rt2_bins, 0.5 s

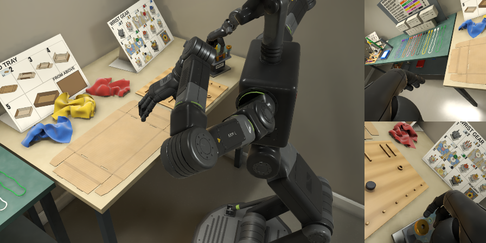R 289 -575 138, 0 0 -100, 100 -2 0, 27, tips 13 18 124, 15 77 125, 7 44 69, -10 41 62, -22 40 56. L 276 239 387, 0 1 -100, -94 -34 0, 96, tips 15 12 123, 21 -106 124, 4 -106 125, -13 -107 122, -28 -104 102. Base. Camera -34 1056 1069, 23 -74 -64, -96 -27 -3

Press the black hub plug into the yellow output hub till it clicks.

0 143 157 139 128 128 116 185 128 128 129 128 128 128 128 128 130 128 128 131 129 128 131 128 128 128 128 128 128 0 128 128 128 128 128 128 128 128 128 128 128 128 128 128 128 128 128 128
